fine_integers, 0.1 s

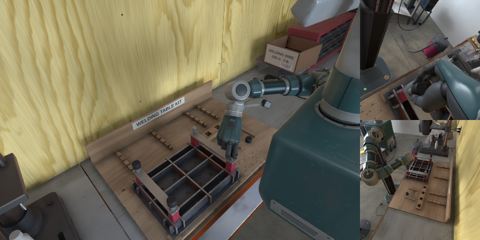R 306 -123 157, -1 1 -100, -44 90 1, 20, tips 15 27 124, 25 62 125, 5 62 124, -10 43 56, -22 42 51. Base. Camera 25 371 749, 58 -53 -62, -70 -71 -6
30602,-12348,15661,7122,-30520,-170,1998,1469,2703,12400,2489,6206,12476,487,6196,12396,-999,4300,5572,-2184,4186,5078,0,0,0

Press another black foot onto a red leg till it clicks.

30670,-12364,15430,7085,-30481,-118,2069,1469,2603,12400,2389,6306,12476,487,6296,12396,-992,4270,5583,-2147,4184,5076,0,-6,-1
